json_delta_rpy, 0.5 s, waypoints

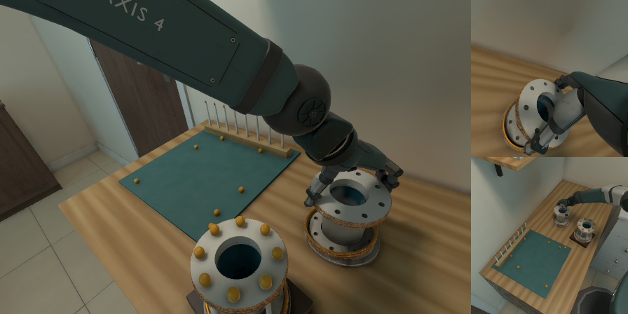R 713 -216 114, 4 7 -100, 90 -44 0, 96, tips 15 -23 117, 21 115 118, 4 114 121. Base. Camera 403 -362 425, 44 70 -57, 79 -61 -13

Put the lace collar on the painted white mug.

{"arm": {"position": {"x": -0.8, "y": -1.3, "z": -1.5}, "rotation": {"roll": -0.5, "pitch": 0.0, "yaw": 0.0}, "thumb": {"thumb_x": -0.6, "thumb_y": 7.5, "thumb_z": 3.0}, "index": {"index_x": -1.0, "index_y": -6.9, "index_z": 2.7}, "middle": {"middle_x": 0.0, "middle_y": -6.0, "middle_z": 2.0}}, "base": {"forward": 0.1, "left": 0.0, "turn_left": 0.0}}
